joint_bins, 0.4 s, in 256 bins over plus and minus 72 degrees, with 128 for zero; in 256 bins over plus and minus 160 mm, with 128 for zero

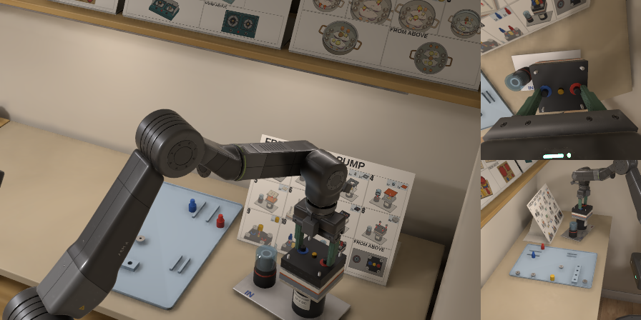R joints 43 48 58 0 75 -17, 466 -474 191, 0 0 -100, -44 -90 0, 77. Torso joints 533. Base. Camera -711 -540 1219, 81 17 -56, 23 -97 4

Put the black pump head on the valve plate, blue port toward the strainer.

128 128 128 128 127 128 156 128 128 128 128
